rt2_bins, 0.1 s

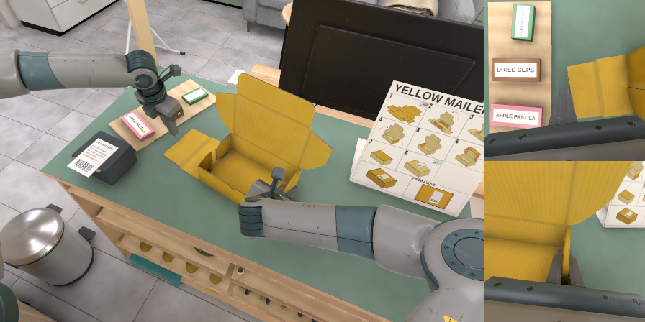R 681 33 820, 79 1 -62, 2 -100 0, 9. L 636 437 838, 21 0 -98, 1 -100 0, 0. Base. Camera 247 -75 1490, 51 33 -79, 58 -81 4

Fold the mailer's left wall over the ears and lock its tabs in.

0 128 128 128 131 127 128 238 128 128 124 128 128 128 254 128 128 128
